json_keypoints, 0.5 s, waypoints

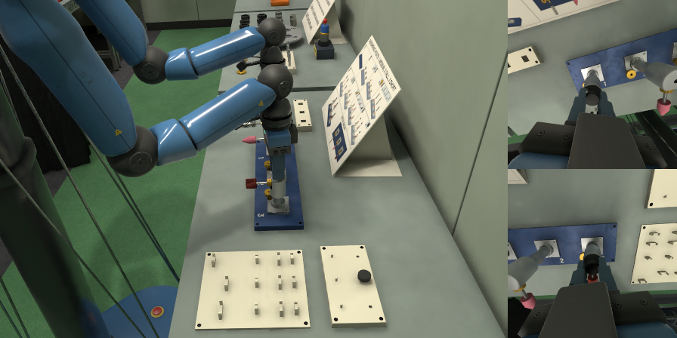R 482 -99 131, 0 0 -100, -13 -99 0, 24. L 548 153 154, 0 0 -100, -66 -75 0, 24. Base. Camera 256 -886 707, 17 80 -57, 97 -24 -5
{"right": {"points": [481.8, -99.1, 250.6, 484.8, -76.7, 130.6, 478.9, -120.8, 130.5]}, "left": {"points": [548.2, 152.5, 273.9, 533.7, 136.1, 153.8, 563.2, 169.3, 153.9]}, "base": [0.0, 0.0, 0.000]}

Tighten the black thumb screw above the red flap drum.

{"right": {"points": [480.5, -98.8, 250.1, 490.4, -96.7, 130.1, 470.7, -101.9, 130.1]}, "left": {"points": [547.4, 153.1, 273.5, 537.7, 155.1, 153.4, 557.4, 150.0, 153.5]}, "base": [0.1, 0.0, 0.000]}
